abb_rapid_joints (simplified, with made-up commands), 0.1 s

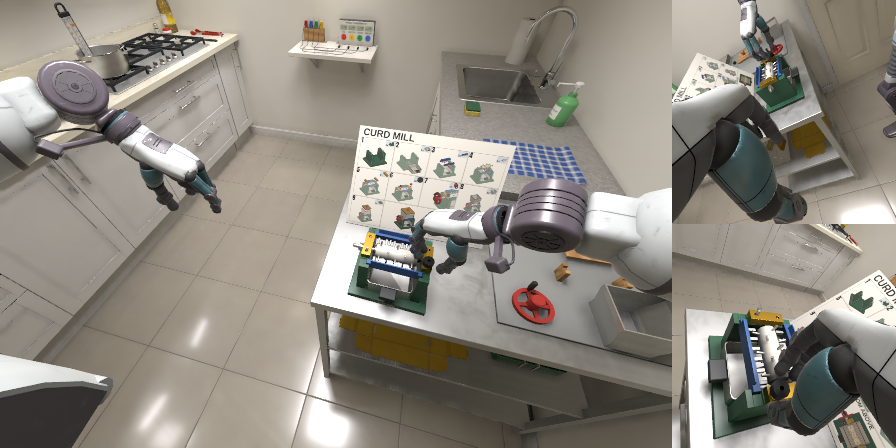R joints 90 66 -100 133 59 -47 31, 479 -143 1041, -1 1 -100, 69 73 0, 36, tips 21 31 153, 33 85 154, 10 90 154. L joints 60 84 -54 114 118 -71 -61, 472 385 1132, 1 0 -100, -9 100 0, 50, tips 21 -9 153, 21 -106 155, 9 -54 92. Torso joints 568. Base. Camera 105 12 1546, 65 11 -75, 16 -99 0
T_ROB_R: MoveAbsJ [89.8,66.1,-99.9,133.5,59.0,-46.6,30.6], v10, fine, tool0;
T_ROB_R: g_MoveTo 36.3;
T_ROB_R: Set_thumb [21.2,30.8,152.9];
T_ROB_R: Set_index [33.3,85.5,154.4];
T_ROB_R: Set_middle [9.6,89.6,154.2];
T_ROB_L: MoveAbsJ [60.0,84.2,-53.9,114.5,118.0,-70.8,-61.2], v10, fine, tool0;
T_ROB_L: g_MoveTo 50.3;
T_ROB_L: Set_thumb [21.3,-9.5,153.1];
T_ROB_L: Set_index [21.4,-106.1,154.8];
T_ROB_L: Set_middle [8.9,-54.3,92.5];
Set_torso [568.4];
Set_base [0.0,0.0,0.0];

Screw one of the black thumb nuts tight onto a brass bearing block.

T_ROB_R: MoveAbsJ [91.6,67.6,-98.2,133.6,61.8,-48.6,31.0], v200, fine, tool0;
T_ROB_R: Set_thumb [21.1,30.8,153.0];
T_ROB_R: Set_index [33.3,85.4,154.4];
T_ROB_R: Set_middle [9.1,88.1,154.2];
T_ROB_L: MoveAbsJ [60.0,84.1,-53.9,114.5,117.9,-70.8,-61.2], v10, fine, tool0;
T_ROB_L: g_MoveTo 50.4;
T_ROB_L: Set_thumb [21.5,-9.4,153.2];
T_ROB_L: Set_index [21.4,-105.9,154.8];
T_ROB_L: Set_middle [8.9,-54.3,92.6];
